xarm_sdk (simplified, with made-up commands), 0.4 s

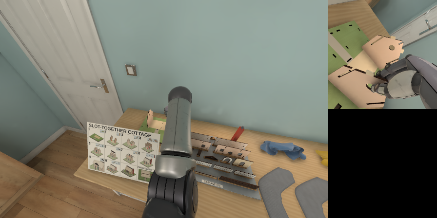R 199 -672 137, 2 -6 -100, 100 -3 2, 0, tips 12 34 105, 20 45 105, 5 46 105, -9 36 47. Base. Head -75 40. Camera 72 -85 714, 20 -74 -64, -96 -27 0
arm.set_servo_cartesian([198.9, -672.2, 136.9, 179.0, 3.2, 87.9])
arm.set_gripper_position(0)
arm.move_thumb(12.3, 33.7, 105.1)
arm.move_index(19.9, 45.4, 105.4)
arm.move_middle(4.9, 45.9, 105.1)
arm.move_ring(-8.6, 36.2, 46.9)
base.move(0.0, 0.0, 0.0)
head.move(-74.5, 40.0)

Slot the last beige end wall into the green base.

arm.set_servo_cartesian([198.2, -672.4, 136.9, 179.1, 3.3, 87.9])
arm.set_gripper_position(29)
arm.move_thumb(12.2, 31.3, 105.2)
arm.move_index(20.1, 47.7, 105.4)
arm.move_middle(5.0, 48.3, 105.3)
base.move(0.1, 0.0, 0.0)
head.move(-74.4, 40.0)
